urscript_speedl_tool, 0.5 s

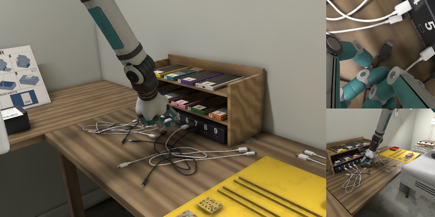R -44 421 981, 14 90 42, 72 20 -67, 33, tips 0 -30 133, -20 6 93, 17 24 133, 14 1 118, 11 -9 117. Base. Camera 459, -2 34 94, 100 7 0

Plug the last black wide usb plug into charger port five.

speedl(in_tool([0.008, 0.003, 0.007, 0.00, 0.01, 0.00]), a=5)
rq_move(199)
set_thumb([0.000, 0.000, 0.000])
set_index([0.000, 0.000, 0.000])
set_middle([0.000, 0.000, 0.000])
set_ring([0.003, 0.006, 0.007])
set_little([-0.003, -0.005, 0.007])
set_base([0.000, 0.000, 0.000])
